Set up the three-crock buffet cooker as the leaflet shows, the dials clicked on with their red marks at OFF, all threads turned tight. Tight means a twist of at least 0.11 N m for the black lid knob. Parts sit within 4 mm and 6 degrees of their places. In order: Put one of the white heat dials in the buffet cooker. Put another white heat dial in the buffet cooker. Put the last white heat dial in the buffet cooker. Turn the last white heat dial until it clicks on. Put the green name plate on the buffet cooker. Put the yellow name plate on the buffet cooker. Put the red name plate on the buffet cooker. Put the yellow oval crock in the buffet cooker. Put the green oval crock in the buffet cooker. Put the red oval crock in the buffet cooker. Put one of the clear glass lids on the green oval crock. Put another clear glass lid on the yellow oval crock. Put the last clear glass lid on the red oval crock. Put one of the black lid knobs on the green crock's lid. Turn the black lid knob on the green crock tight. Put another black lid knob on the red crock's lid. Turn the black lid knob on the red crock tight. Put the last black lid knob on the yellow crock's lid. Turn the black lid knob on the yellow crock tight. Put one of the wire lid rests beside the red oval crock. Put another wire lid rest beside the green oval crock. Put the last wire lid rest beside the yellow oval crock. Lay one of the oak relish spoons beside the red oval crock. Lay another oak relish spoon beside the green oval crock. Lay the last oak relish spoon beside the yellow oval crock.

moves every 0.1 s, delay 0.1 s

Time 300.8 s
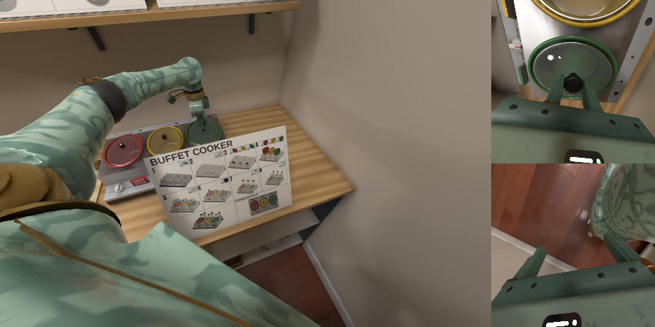C550 R577730199487597478414500551110e595605207 L458617400502600500479500598032e425551335 E530550

L500500500500504500500
L500500500500523500500
L500501500500543500500
L500502500500552500500
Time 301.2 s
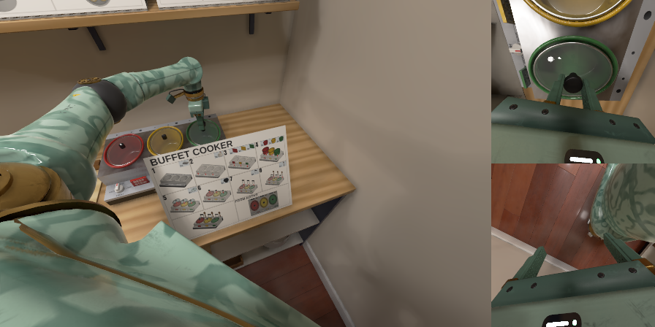C550 R577730199487597478414500551110e595605207 L458617400502600500502500600032e425552335 E530550

L500502500501554500500
L500503500500555500500
L500504500500554500500e500502499
L500504499501555500500e498502500
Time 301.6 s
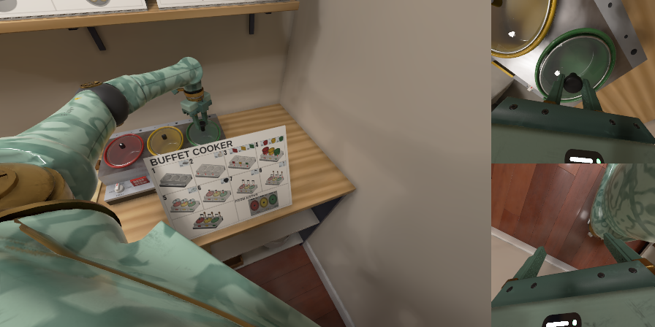C550 R577730200487597478414500551110e596605208 L458617400502600500573499568032e426554336 E530550

L500505499500555500500e499504499
L500506499500554500500e500505499
L500506499500554500500
L500507499500554500500
